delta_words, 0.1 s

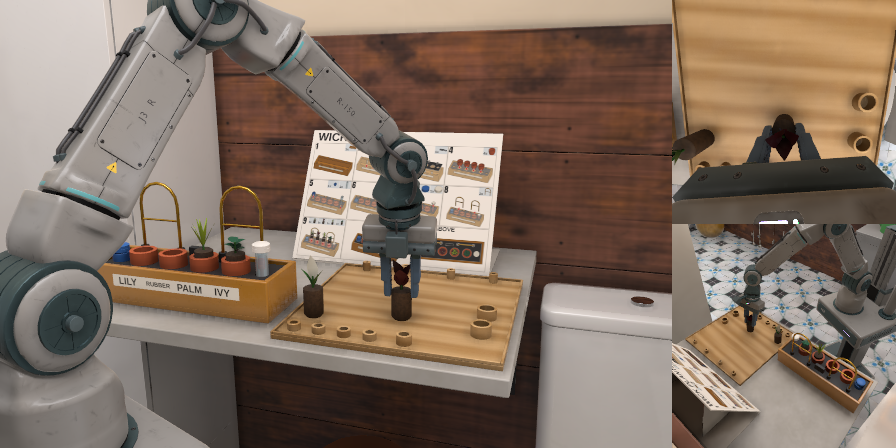R 98 365 973, 4 98 17, 97 0 -23, 32. Camera 427, -1 25 97, 100 2 0

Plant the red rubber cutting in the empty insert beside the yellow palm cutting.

R left 1 up 11 near 1 close 10
